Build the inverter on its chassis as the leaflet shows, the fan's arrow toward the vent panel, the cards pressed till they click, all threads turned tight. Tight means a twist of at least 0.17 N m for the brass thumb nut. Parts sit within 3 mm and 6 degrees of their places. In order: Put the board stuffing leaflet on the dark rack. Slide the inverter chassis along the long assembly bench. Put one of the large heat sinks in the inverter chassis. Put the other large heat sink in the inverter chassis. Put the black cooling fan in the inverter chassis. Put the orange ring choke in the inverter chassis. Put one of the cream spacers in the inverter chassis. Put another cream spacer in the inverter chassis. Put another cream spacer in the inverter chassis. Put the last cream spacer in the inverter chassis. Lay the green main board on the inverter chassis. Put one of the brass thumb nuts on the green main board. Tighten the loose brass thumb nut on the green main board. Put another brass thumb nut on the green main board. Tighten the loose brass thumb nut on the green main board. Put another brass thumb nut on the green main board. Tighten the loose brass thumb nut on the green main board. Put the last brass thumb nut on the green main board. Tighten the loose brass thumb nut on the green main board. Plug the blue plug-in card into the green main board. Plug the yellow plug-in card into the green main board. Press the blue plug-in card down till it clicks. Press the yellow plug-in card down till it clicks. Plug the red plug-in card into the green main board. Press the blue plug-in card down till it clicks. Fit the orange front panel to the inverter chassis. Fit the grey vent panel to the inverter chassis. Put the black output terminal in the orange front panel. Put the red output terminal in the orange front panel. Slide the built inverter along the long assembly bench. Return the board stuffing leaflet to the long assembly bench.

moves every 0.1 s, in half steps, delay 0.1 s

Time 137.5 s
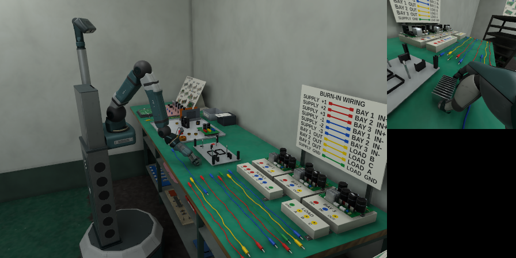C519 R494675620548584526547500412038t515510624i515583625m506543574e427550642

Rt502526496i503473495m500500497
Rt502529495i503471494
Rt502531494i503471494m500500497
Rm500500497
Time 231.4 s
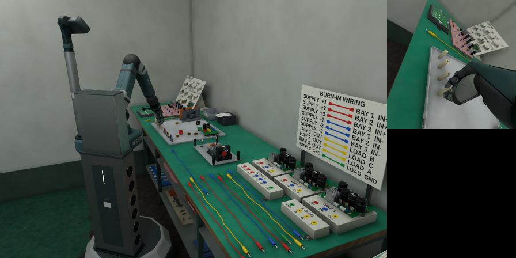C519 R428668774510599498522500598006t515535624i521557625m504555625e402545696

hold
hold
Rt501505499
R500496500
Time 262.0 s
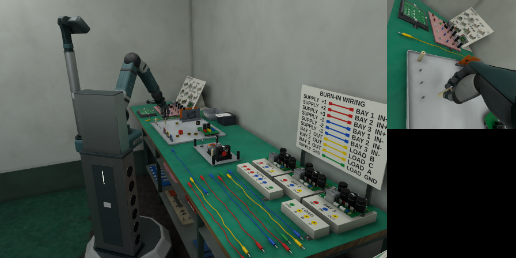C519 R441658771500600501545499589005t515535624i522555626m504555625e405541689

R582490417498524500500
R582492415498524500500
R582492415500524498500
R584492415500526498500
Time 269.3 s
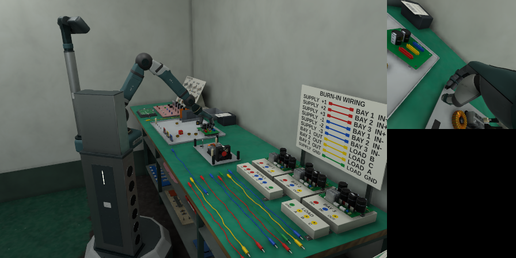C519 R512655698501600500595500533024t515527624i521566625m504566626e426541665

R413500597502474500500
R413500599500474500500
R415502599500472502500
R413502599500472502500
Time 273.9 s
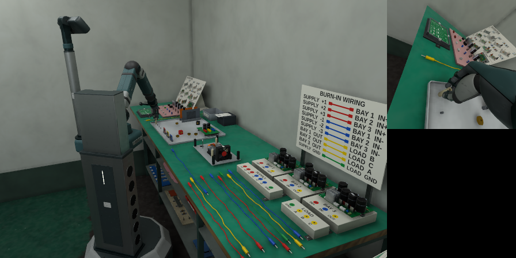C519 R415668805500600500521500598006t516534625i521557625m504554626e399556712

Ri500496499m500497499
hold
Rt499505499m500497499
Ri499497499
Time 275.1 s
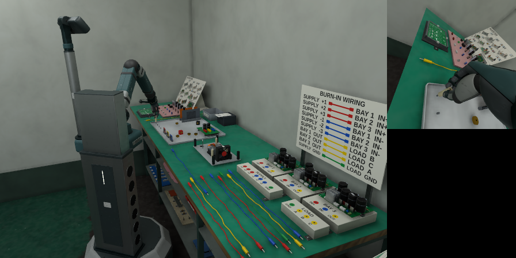C519 R416662804500600500522500598005t516536625i521557625m504555626e399552707

R549488431500512500500
R560492416498516500500
R562492412498516500500
R562492412500518500500
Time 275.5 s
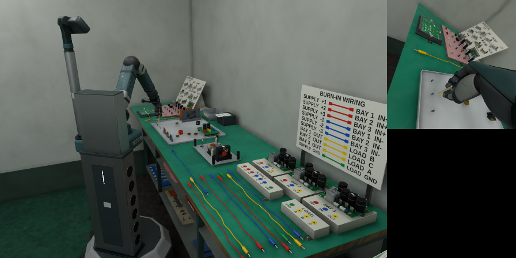C519 R425659791500600500529500596005t516536625i521557625m504555626e401547700

R562492410500518500500t499506498
R564492410498520500500t499507498
R564492412498520500500
R564492410498520500500i500496499m500497498
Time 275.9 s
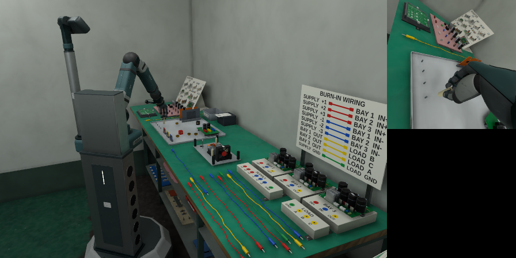C519 R439657771500600500544500590005t515536624i521558625m504555626e404540687

R566492410498522500500
R566492410500522500500
R566492410500524500500
R566490408498524500500
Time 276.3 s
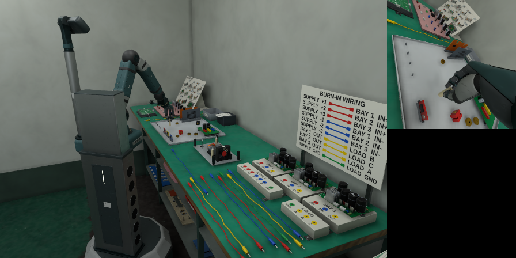C519 R449656754500600500556500583005t515536624i521557625m503555625e405537680

R566490408498524500500
R566492408498526500500
R566492408500526500500
R566492408500526498500
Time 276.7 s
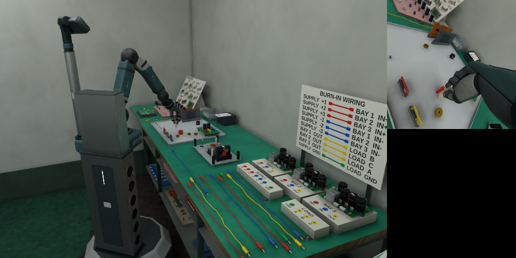C519 R462654736500600500570500572005t515536624i521557625m503555625e405535671

R566492406498528498500
R566492406498528500500
R566490406498528500500
R566492406498528500500
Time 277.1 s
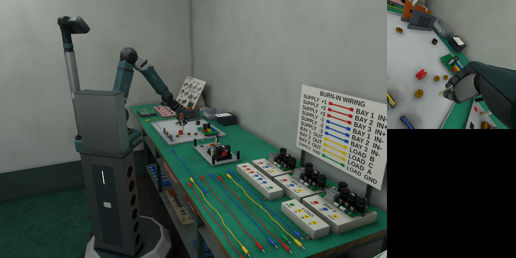C519 R475652717500600500583500556005t515536624i521557625m503555625e406533665

R566492406498528498500
R566492406500528498500
R566490406498526500500
R566492406498526500500
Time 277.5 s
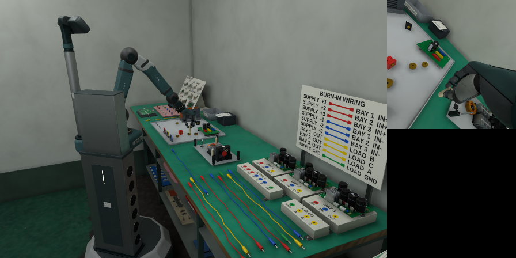C519 R488651699500600501592500539005t515536624i521557625m503555625e408533661

R564492406498526500500
R560492412498524498500
R553492421498520498500
R542494437498514500500
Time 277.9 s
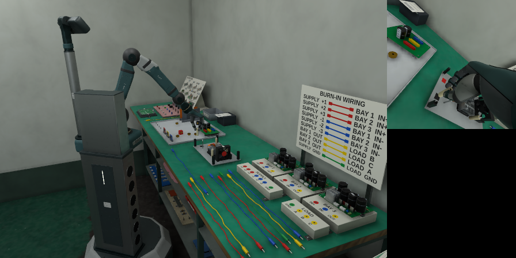C519 R500649681500600500598500521005t515536624i521557625m503555625e412534657

R529496456498510500500
R518498473500506498500
hold
hold
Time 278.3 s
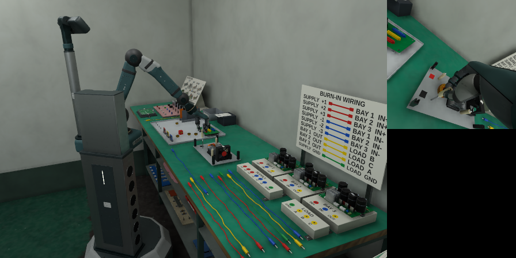C519 R507648672500600500599500513005t515536624i521557625m503555625e415535655

hold
hold
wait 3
R500506500500500502500
R500512500
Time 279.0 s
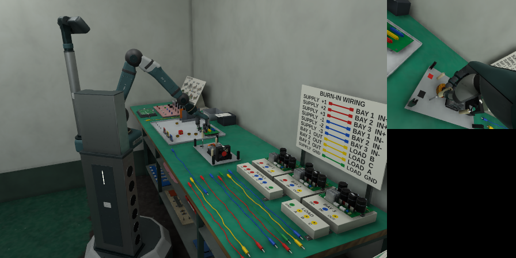C519 R507648671501600500599499513005t515536624i521557625m503555625e415535655

R500514500
R500512500
R500512500
R500510500
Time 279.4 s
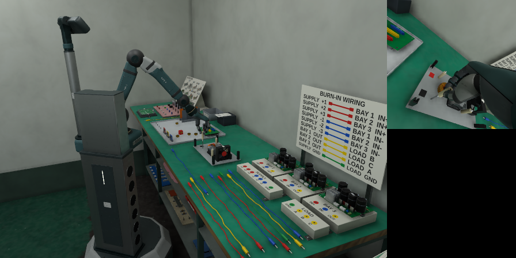C519 R507651671500600500599500513005t515536624i521557625m503555625e417536655

R500506500
hold
hold
R498516500t501507498m501497499
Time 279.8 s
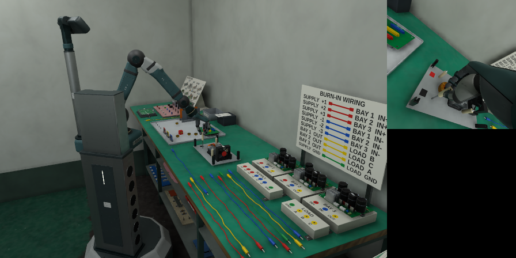C519 R507652671500600500599500513005t515536624i521557625m503555625e418536656

R498534500
R498544500
R498544500t500506498
R498540500t500505499i499497499m500498499
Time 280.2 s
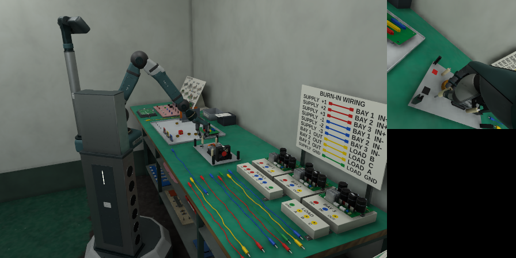C519 R506659671500600500599500513005t516536624i521557625m504555626e422538656

R500536500
R500528500
R500520500
hold
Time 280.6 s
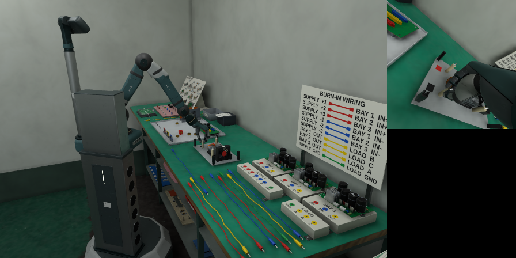C519 R506666671500600500599500513005t515536625i521557625m504555626e428541657

hold
Rt500506498i500497499
R500502498
Rt500504499i500498500
R500502500t500501500i500499500m500499500
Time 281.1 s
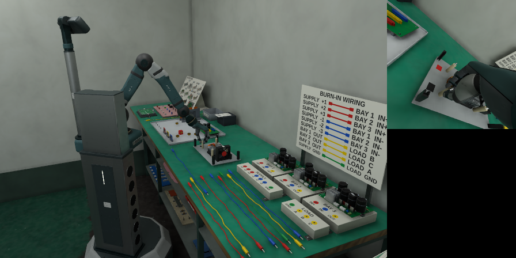C519 R506666671500600500599500513005t515536625i521557625m504555625e428542657

Rt500499500i500501500m500501500
Rt500497500i500503500m500503500
Rt500495500i500505500m500506500
Rt500495500i500506500m500509500
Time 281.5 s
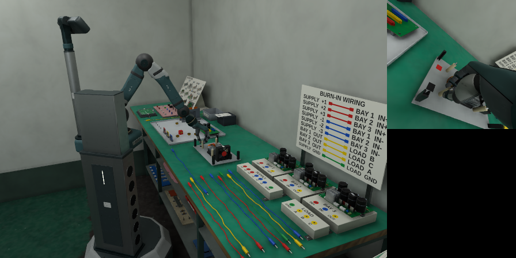C519 R506667671500600500599500513009t515534625i521560626m504557625e429542657

Rt500497500i500503500m500506500
Rt500499500m500503500
Rt500501500i500499500
Rm500499500
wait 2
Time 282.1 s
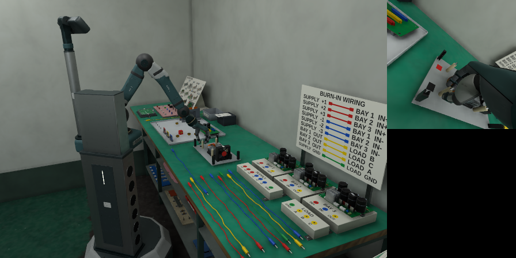C519 R506667671500600500599500513017t515531625i521563626m504563625e429542657

R500478500
R500458500
R498456500
R500468500
